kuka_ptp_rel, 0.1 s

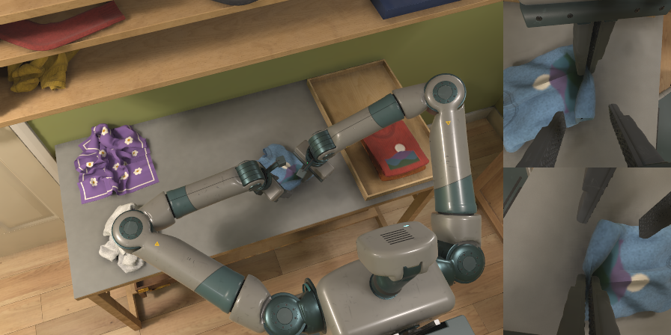R joints 121 16 -116 118 -80 59 160, 515 -4 870, 16 8 -98, 89 42 17, 6. L joints 99 48 -91 132 90 -61 16, 490 85 897, 17 -47 -87, -94 -34 0, 60. Torso joints 553. Base. Camera -106 368 2191, 47 -14 -87, -30 -95 -1

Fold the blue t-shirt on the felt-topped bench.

R: GRIP(7.0)
L: PTP_REL {A1 -0.14, A2 -1.19, A3 -0.39, A4 -0.87, A5 0.06, A6 -0.57, A7 -0.68}
L: GRIP(56.9)
